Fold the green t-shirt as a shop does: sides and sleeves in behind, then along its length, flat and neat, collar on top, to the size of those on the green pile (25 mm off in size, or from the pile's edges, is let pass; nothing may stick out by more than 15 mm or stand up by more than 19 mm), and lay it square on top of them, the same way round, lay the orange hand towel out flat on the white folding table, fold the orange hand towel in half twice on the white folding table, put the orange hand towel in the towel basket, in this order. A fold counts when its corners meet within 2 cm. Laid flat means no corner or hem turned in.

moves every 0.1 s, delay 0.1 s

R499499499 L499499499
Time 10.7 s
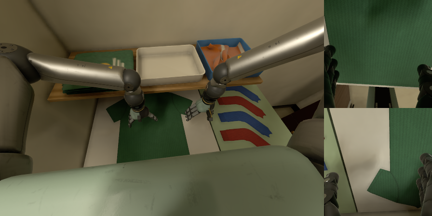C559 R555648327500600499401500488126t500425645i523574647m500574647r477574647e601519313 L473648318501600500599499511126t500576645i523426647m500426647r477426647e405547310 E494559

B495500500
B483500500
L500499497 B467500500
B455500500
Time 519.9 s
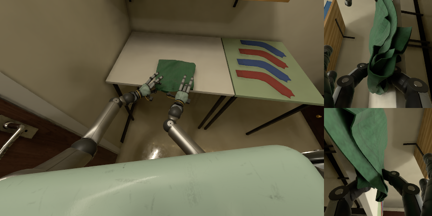C559 R540644379538508592501400508000t500489645i523578645m500507648r477578645e554635252 L494644385582505558499600492001t500512645i523422645m500493648r477422645e418622271 E494559

L500498499t500467479
L500497499t500476486i500494497m500537473r500493497
L500496499499500501500t500495496i500486492m500510492r500484491
L500496498t500510499i500477485m500488498
L500496498t500512500m500484499r500484490
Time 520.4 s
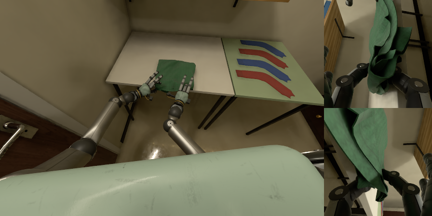C559 R540644379538508592501400508000t500489645i523578645m500507648r477578645e554635252 L494643385581507558498600491003t500513644i523414641m500492647r477413641e418622271 E494559

L500497498t500513501m500483500r500488491
L499497496t500508501i500494495m500490501r500490492
L498499494t500503500m500497500
L498500493m500501500
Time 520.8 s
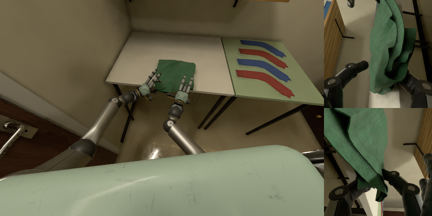C559 R540645379538508592501400508000t500489645i523578645m500507648r477578645e554635252 L494643384581507558498600491031t500525645i523398630m500476647r477399630e417623270 E494559

L497500493t500499500r500499499
L497500492
L497500492m500501500
L498500492
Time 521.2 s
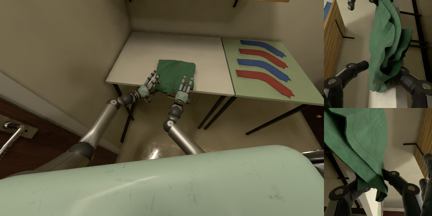C559 R540644379538508592501400508000t500489645i523578645m500507648r477578645e554635252 L492643381581507558498600491029t500524645i523397629m500478647r477397629e415624266 E494559

L498500492
L498501493
L498500494
hold
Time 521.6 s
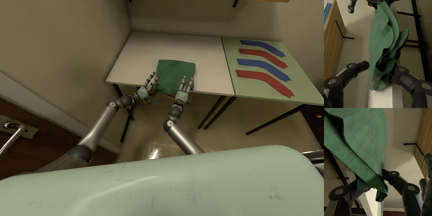C559 R540644379538508592501400508000t500489645i523578645m500507648r477578645e554635252 L492644378581507558498600491028t500524645i523397629m500478647r477397629e414625264 E494559

hold
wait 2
L500499498501500499500t500498500m500502500
Lt500495500m500505500
L500500499
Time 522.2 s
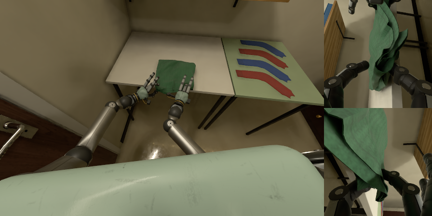C559 R540644379538508592501400508000t500489645i523578645m500507648r477578645e554635252 L491644378582506558499600491028t500524645i523397629m500478647r477397629e414625263 E494559

Lt500495500m500505500
Lt500495500m500505500
Lt500495500m500505500
Lt500495500m500505500
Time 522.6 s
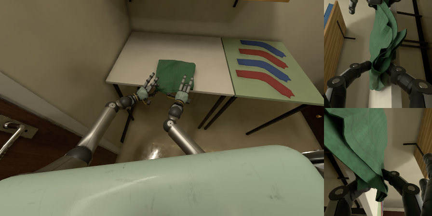C559 R540644379538508592501400508000t500489645i523578645m500507648r477578645e554635252 L491644378582506558499600492017t500519645i523397629m500484647r477397629e414625263 E494559

Lt500495500m500505500
Lt500495500m500505500
Lt500495500m500505500
Lt500495500m500505500
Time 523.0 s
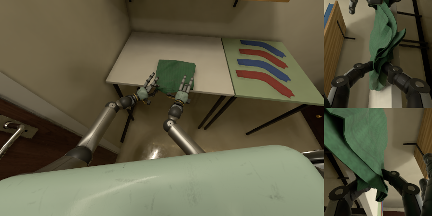C559 R540644379538508592501400508000t500489645i523578645m500507648r477578645e554635252 L491644378582505558499600492006t500513645i523397629m500490647r477397629e414625263 E494559

Lt500494500m500506500
Lt500494499m500507499
L500498499t500493499m500508499
Lt500490496i500501501m500514494r500501501
L500498499t500477488i500505505m500533480r500505504
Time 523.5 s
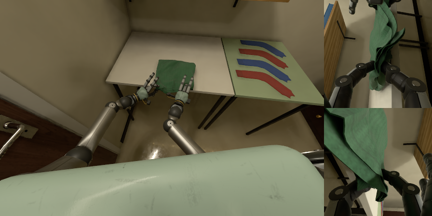C559 R540644379538508592501400508000t500489645i523578645m500507648r477578645e554635252 L491644378582505558499600492003t500511647i523397629m500491649r477397629e414625263 E494559

L500496498t500466478i500506505m500547463r500506505
L499493498t500464476i500506505m500549459r500506505
L499490498i500506505r500506505
L499489497t500464476i500506505r500506505
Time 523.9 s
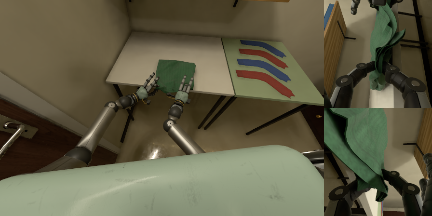C559 R540644379538508592501400508000t500489645i523578645m500507648r477578645e554635252 L491642377581506558499600491001t500511646i523402633m500492648r477402633e414625263 E494559

L500490497i500507505r500507505
L500491498r500507504
L500494499r500507504
Li500504502r500507504
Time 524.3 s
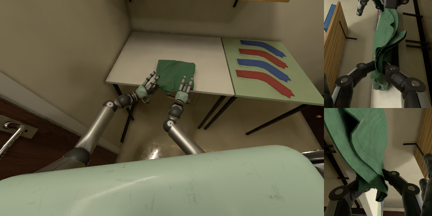C559 R540644379538508592501400508000t500489645i523578645m500507648r477578645e554635252 L490638377581506558499600491001t500511646i523410639m500492648r477411640e412625262 E494559

Li500505503r500507504
Li500505503r500507504
L500499499i500505503
Lr500503501
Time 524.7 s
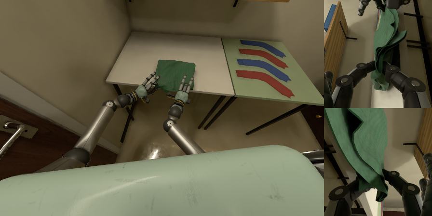C559 R540644379538508592501400508000t500489645i523578645m500507648r477578645e554635252 L490638377582506558499600491001t500511646i523415642m500492648r477418643e412625262 E494559

hold
Lr500502500
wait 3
L500498499t500467478i500499499m500546464r500498500
L500498499500501501500t500479488i500492495m500530481r500489495
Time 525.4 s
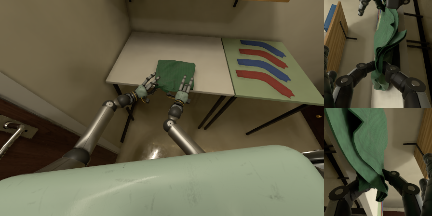C559 R540644379538508592501400508000t500489645i523578645m500507648r477578645e554635252 L490638377582505558499600491001t500511646i523418644m500492648r477422645e412625262 E494559

L500497499t500497496i500484489m500505495r500485492
Lt500505499i500484489m500494499r500483489
L500497499t500506499i500487490m500493499r500486490
L500498498i500492493m500493500r500489491
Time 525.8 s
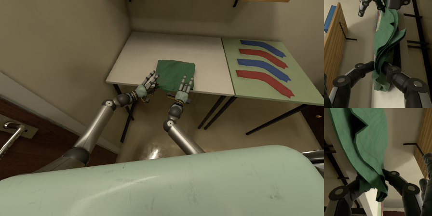C559 R540644379538508592501400508000t500489645i523578645m500507648r477578645e554635252 L490637377582506557498600491006t500513645i523403634m500489646r477407636e412625262 E494559

L500499497m500496500r500493494
L499499497t500501500m500499500
L499499497m500501500
R501499500 L499499497
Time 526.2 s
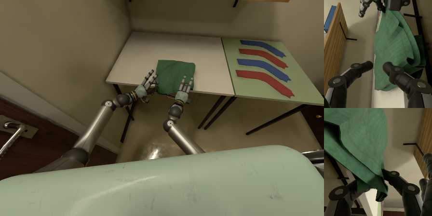C559 R540644379538508592501400508000t500489645i523578645m500507648r477578645e554635252 L490637376582506557498600491014t500517645i523398629m500485647r477398629e411625261 E494559

hold
L500499498
hold
hold
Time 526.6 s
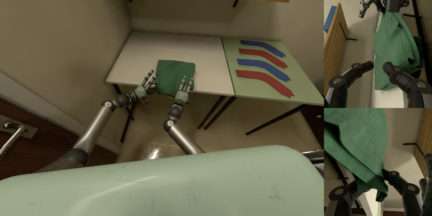C559 R541644379538508592501400508000t500489645i523578645m500507648r477578645e554635252 L490637375582506557498600491014t500517645i523398629m500485647r477398629e411625261 E494559

hold
hold
hold
hold
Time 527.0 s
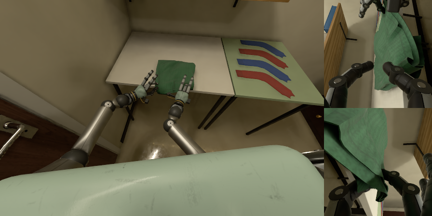C559 R541644379538508592501400508000t500489645i523578645m500507648r477578645e554635252 L490637375582506557498600491014t500517645i523398629m500485647r477398629e411625261 E494559

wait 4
L499499497502498500500t500503500m500496500
L498499494504497499500t500507500m500493500
L499500493504497499500t500510500m500490500
L499499494504497499500t500512500m500488500
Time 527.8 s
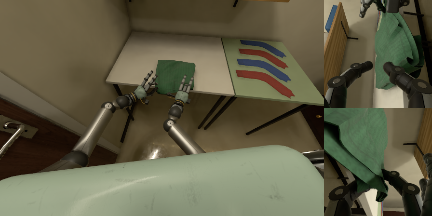C559 R541644379538508592501400508000t500489645i523578645m500507648r477578645e554635252 L489637374580504559499600495021t500520645i523398629m500481647r477398629e411626257 E494559

L500500493504497499500t500512500m500488500
L499501493504497500500t500513500m500488500
L500501493504497500500t500511500m500489500
L500501493504497499500t500508500
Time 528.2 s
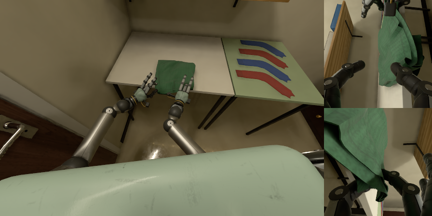C559 R541644379538508592501400508000t500489645i523578645m500507648r477578645e554635252 L488637372578500563500600500044t500532645i523398629m500469647r477398629e412628253 E494559

L501503492503498499500
L501505492
L502509492
L502512492
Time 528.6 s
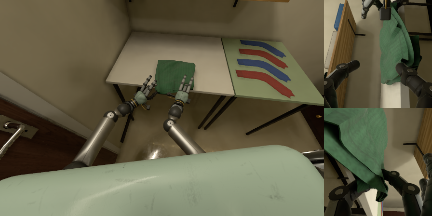C559 R541644379538508592501400508000t500489645i523578645m500507648r477578645e554635252 L489639369576497565501600504059t500539645i523398629m500462647r477398629e413629249 E494559

L503513494
L503512496
L503513498
L503514499
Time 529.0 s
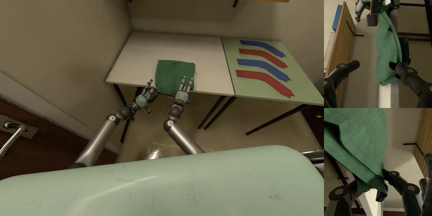C559 R541644379538508592501400508000t500489645i523578645m500507648r477578645e554635252 L489645367576497565501600504059t500539645i523398629m500462647r477398629e414630248 E494559

L503513501
L503513501
L503509501
L503505502
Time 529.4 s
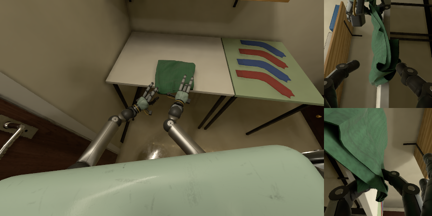C559 R541644379538508592501400508000t500489645i523578645m500507648r477578645e554635252 L491651367576497565501600504059t500539645i523398629m500462647r477398629e416630249 E494559

L503502506
L503501509
L503500513
L503500514
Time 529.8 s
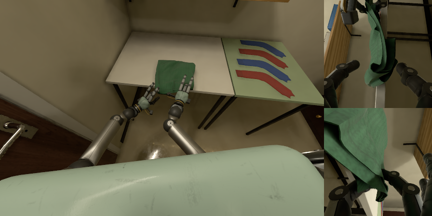C559 R541644379538508592501400508000t500489645i523578645m500507648r477578645e554635252 L492653370576497565501600504059t500539645i523398629m500462647r477398629e418630254 E494559

L502499509
hold
hold
hold
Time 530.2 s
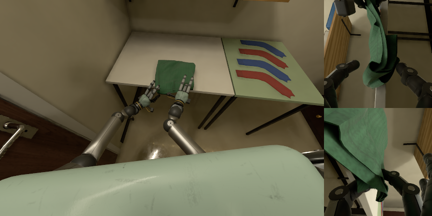C559 R541644379538508592501400508000t500489645i523578645m500507648r477578645e554635252 L492653374576497565501600504059t500539645i523398629m500462647r477398629e419629256 E494559

L500499501t500498500m500502500
L500499503500500501500t500495500m500505500
L501498503
L501497501t500495500m500505500
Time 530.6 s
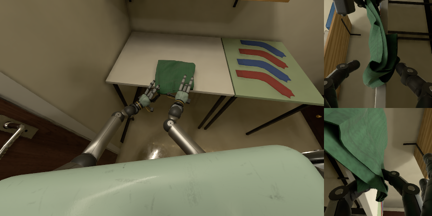C559 R541644379538508592501400508000t500489645i523578645m500507648r477578645e554635252 L492653375576497565500600504055t500537645i523398629m500465647r477398629e419629257 E494559

L501496499t500495500m500505500
L500495499t500495500m500505500
L500496499t500494500m500505500
L500496499t500494500m500505500
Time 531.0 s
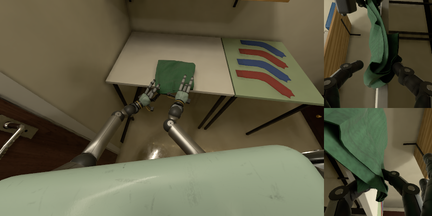C559 R541644379538508592501400508000t500489645i523578645m500507648r477578645e554635252 L492651375576497565500600504044t500532645i523398629m500470647r477398629e419629257 E494559

L500496499t500494500m500505500
L500495500t500494500m500505500
L500496500t500494500m500505500
L500496499t500494500m500505500
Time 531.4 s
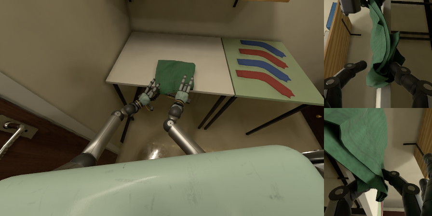C559 R541644379538508592501400508000t500489645i523578645m500507648r477578645e554635252 L492650375576497565500600504032t500526645i523398629m500476647r477398629e418629257 E494559

L500496499t500494500m500505500
L500495499t500494500m500505500
L501495499t500494500m500505500
L501496499t500494500m500505500
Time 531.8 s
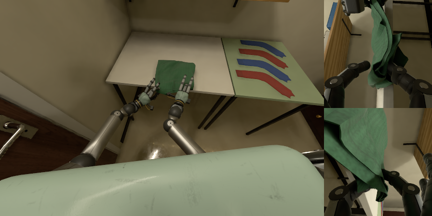C559 R541644379538508592501400508000t500489645i523578645m500507648r477578645e554635252 L492648375576498565500600504022t500520645i523398629m500480647r477398629e418629257 E494559

L500496500t500494500m500505500
L500495500t500494500m500505500
L500495499t500494500m500505500
L500496499t500494500m500505500
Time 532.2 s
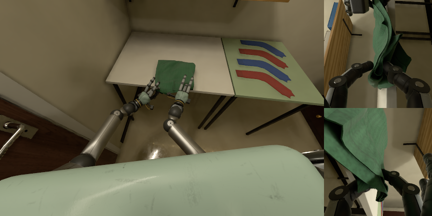C559 R541644379538508592501400508000t500489645i523578645m500507648r477578645e554635252 L492647375576497565500600504010t500514645i523398629m500486647r477398629e418629256 E494559

L500496499t500494500m500505500
L500495500500500500500t500494500m500506500
Lt500493499m500506499
L501497499t500492499m500508499
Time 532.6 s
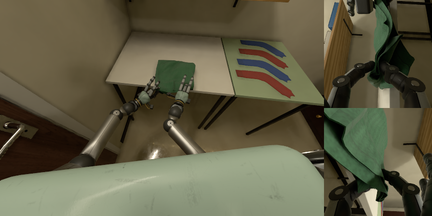C559 R541644379538508592501400508000t500489645i523578645m500507648r477578645e554635252 L492645375576498565500600504002t500509646i523398629m500489648r477398629e417629256 E494559

Lt500491496i500500501m500512495
L500497499t500479488i500502502m500531482r500502502
Lt500468478i500505504m500546466r500504504
Lt500464475i500506505m500549460r500506505
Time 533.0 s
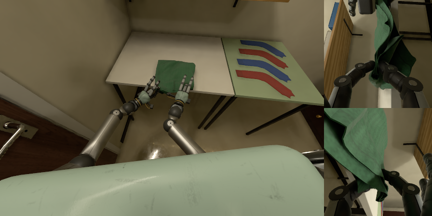C559 R541644379538508592501400508000t500489645i523578645m500507648r477578645e554635252 L492644375576498565500600504000t500508647i523398630m500490648r477398630e417629256 E494559

Li500506505r500506505
Li500506505r500506505
Li500506505r500507505
R500500498 Li500507505r500507505
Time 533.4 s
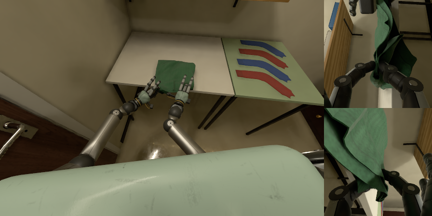C559 R541644379538508592501400508000t500489645i523578645m500507648r477578645e554635252 L492645375576498565500600504000t500508646i523404635m500490648r477404635e417629256 E494559

R500500497 L500498498i500507504r500507504
R500500496501500500500 L499497497i500507504r500507504
R501500495 L498497497i500507504r500507504
R501501495501500500500 L498497497i500507504r500507504
